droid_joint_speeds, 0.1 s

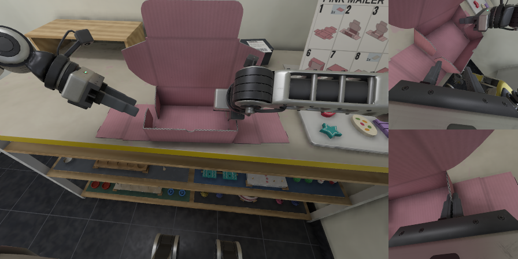R joints 83 31 -92 116 -137 84 -93, 485 -69 45, 63 2 -77, 3 -100 0, 2. L joints 82 78 -82 119 124 -55 -23, 391 183 114, 14 -74 -65, -82 -46 34, 54. Torso joints 351. Base. Head 5 50. Camera 116 7 370, 64 6 -76, 9 -100 0

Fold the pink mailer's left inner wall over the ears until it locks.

[0.00, 0.00, 0.00, 0.00, 0.00, 0.00, 0.00, 1.00, 0.07, -0.03, 0.03, 0.06, -0.06, 0.19, 0.82, 0.56, 0.000, 0.000, 0.000, 0.00, 0.00, 0.00]
